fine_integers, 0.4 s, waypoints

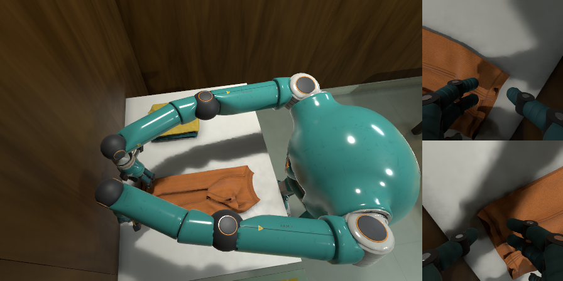R 677 -72 842, -5 3 -100, -92 39 6, 35, tips 0 -27 146, 12 26 147, -12 26 147. L 676 48 844, -5 -3 -100, 93 35 -6, 36, tips 0 27 146, 12 -26 147, -12 -26 147. Base. Camera 451 292 1660, -5 -52 -85, -99 13 -2
67736,-7245,84237,17149,-26009,-897,3540,0,-2679,14560,1152,2572,14652,-1151,2571,14655,67593,4829,84424,-17733,-25578,791,3554,0,2687,14565,1152,-2595,14685,-1151,-2558,14667,0,0,0

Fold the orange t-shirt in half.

67883,-8074,84743,10817,-29130,-1538,3515,0,-2691,14557,1152,2544,14661,-1152,2532,14663,67776,5765,84884,-11358,-28914,1380,3581,0,2699,14562,1151,-2574,14678,-1152,-2494,14662,0,-1,1
